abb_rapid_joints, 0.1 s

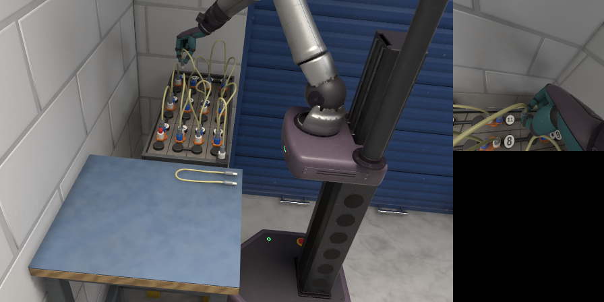R joints 38 39 -19 86 65 44 -63, 516 -373 179, 13 26 -96, 90 -44 0, 1, tips 14 36 124, 16 59 125, 7 45 63, -10 43 56, -22 41 50. Torso joints 717. Base. Camera 344 962 792, -2 -79 -61, -100 -5 9
MoveAbsJ [37.7,39.1,-19.0,86.3,64.7,43.9,-62.6], vmax, fine, tool0;
g_MoveTo 1.4;
Set_thumb [14.3,35.5,123.8];
Set_index [15.7,58.6,125.1];
Set_middle [6.7,45.3,63.0];
Set_ring [-9.8,42.8,55.7];
Set_little [-21.5,41.5,50.5];
Set_torso [716.6];
Set_base [0.0,0.0,0.0];

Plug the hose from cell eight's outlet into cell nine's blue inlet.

MoveAbsJ [37.7,39.8,-19.4,84.7,63.7,44.7,-61.8], vmax, fine, tool0;
g_MoveTo 0.0;
Set_thumb [17.1,53.4,117.0];
Set_index [19.4,40.5,118.2];
Set_middle [6.6,45.3,63.0];
Set_ring [-10.0,43.0,55.3];
Set_little [-21.2,41.5,50.6];
Set_base [0.0,0.1,0.0];
